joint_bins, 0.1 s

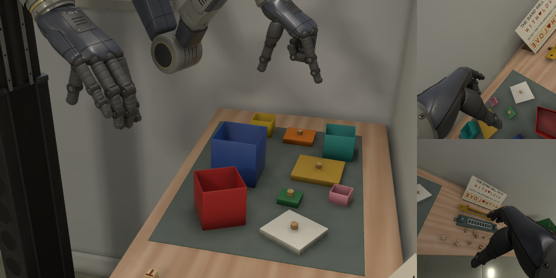R joints 59 57 -62 119 44 -98 34, 463 -240 357, 0 0 -100, 100 0 0, 96, tips 15 -12 123, 21 106 124, 4 106 125, -13 107 122, -28 104 102. L joints -4 39 -4 96 -2 -99 7, 565 149 322, 0 0 -100, -100 0 0, 72, tips 15 12 123, 16 -105 124, 6 -44 75, -10 -40 67, -22 -38 61. Torso joints 750. Base. Camera 966 -708 625, -51 74 -43, 82 57 0

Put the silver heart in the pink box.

128 128 128 128 128 128 128 255 128 128 128 128 128 128 128 128 128 128 128 128 128 128 128 131 126 129 129 129 129 125 151 128 125 128 128 130 128 128 128 128 128 128 128 128 128 128 128 128 128 128
